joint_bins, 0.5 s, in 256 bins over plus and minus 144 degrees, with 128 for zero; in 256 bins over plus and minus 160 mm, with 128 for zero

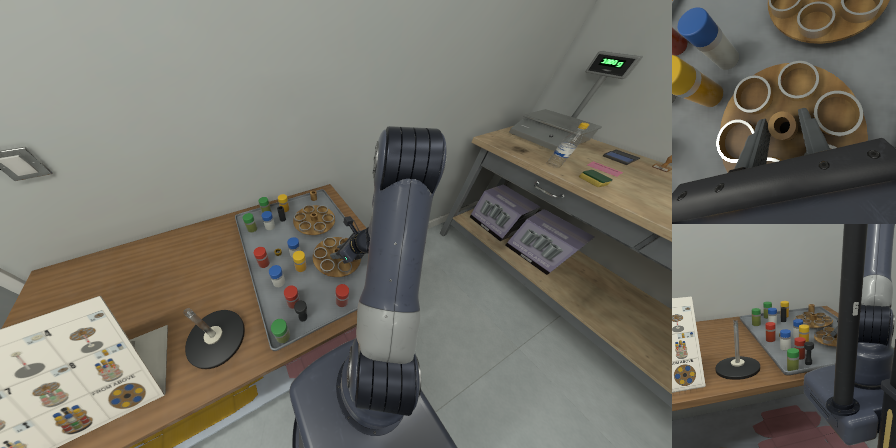R joints 33 41 113 83 35 -137, 467 -116 43, 56 31 -77, 49 -87 0, 37. Torso joints 501. Base. Camera 13 116 708, 63 -31 -71, -45 -89 0

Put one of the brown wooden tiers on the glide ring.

128 128 128 129 128 126 48 128 128 128 128
